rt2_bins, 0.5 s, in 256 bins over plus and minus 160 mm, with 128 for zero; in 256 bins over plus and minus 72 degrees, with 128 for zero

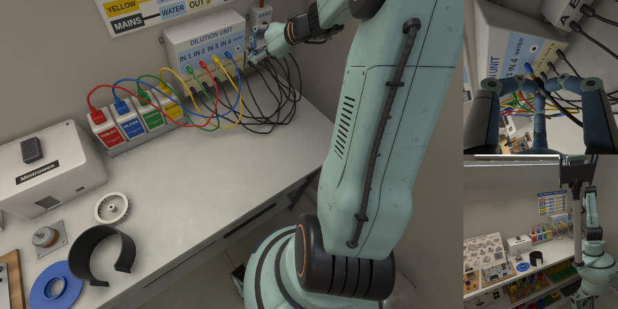R 559 -238 258, 72 26 -64, -67 2 -74, 13, tips 0 -13 132, 14 7 132, -14 6 132. Base. Head -32 58. Camera 29 174 695, 45 -28 -85, -53 -85 0

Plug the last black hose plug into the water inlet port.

0 163 127 100 130 129 109 254 128 127 128 128 128 128 128 128 128 128 128 128 128 128
